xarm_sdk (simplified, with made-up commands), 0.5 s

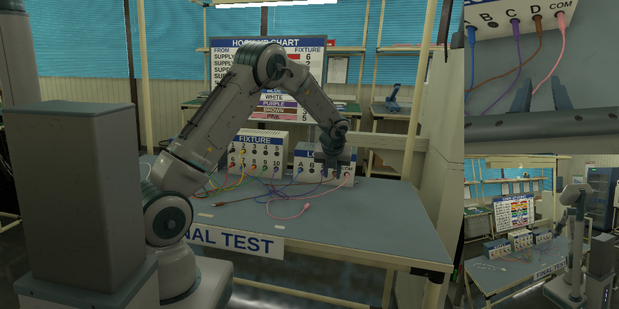R 621 -349 89, 51 -6 -86, -11 -99 0, 28. Base. Camera -499 -311 466, 93 26 -28, 27 -96 0
arm.set_servo_cartesian([620.8, -348.9, 89.0, 179.8, -31.0, -6.0])
arm.set_gripper_position(218)
base.move(0.0, 0.0, 0.0)

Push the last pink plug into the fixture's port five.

arm.set_servo_cartesian([518.6, -279.2, 67.7, 180.2, -30.2, -12.3])
